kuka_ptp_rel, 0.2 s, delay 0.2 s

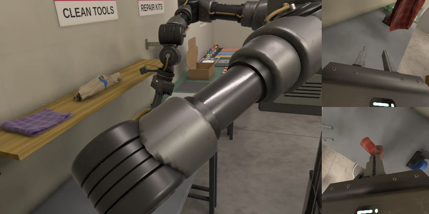R joints 101 12 -111 111 -56 -15 -37, 507 -16 276, 28 26 -93, 69 -72 0, 4. L joints 65 59 -121 106 17 8 -120, 480 221 160, 43 -80 -43, -87 -49 3, 39. Torso joints 941. Base. Camera 128 759 637, 38 -84 -38, -92 -38 -8

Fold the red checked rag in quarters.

R: PTP_REL {A1 0.28, A2 1.72, A3 0.20, A4 -1.12, A5 1.81, A6 3.91, A7 -9.42}
R: GRIP(6.4)
L: PTP_REL {A1 -1.22, A2 -1.34, A3 -0.02, A4 -0.22, A5 2.28, A6 0.09, A7 -0.93}
